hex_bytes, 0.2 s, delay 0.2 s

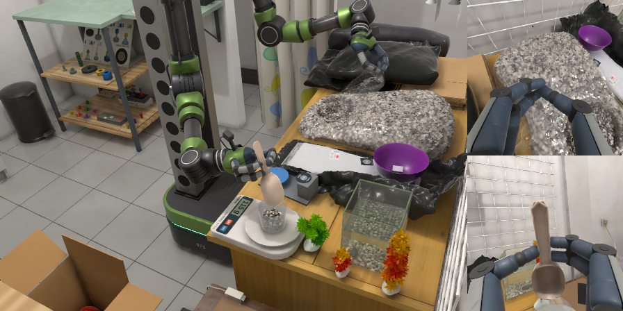R 16 594 769, 59 -31 -74, -78 2 -63, 11, tips 0 -15 128, 12 13 130, -12 13 130. L 431 645 1314, 37 64 -67, -87 0 -48, 0, tips 0 -3 140, 12 -8 142, -12 -8 151. Base. Camera 1504, -6 58 81, 99 10 0

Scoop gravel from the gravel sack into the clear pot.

8747978D48535BB6DBFFF80080080080080080080080080073C8F073C83876B7DCFFF800800800800800800800800800800800800
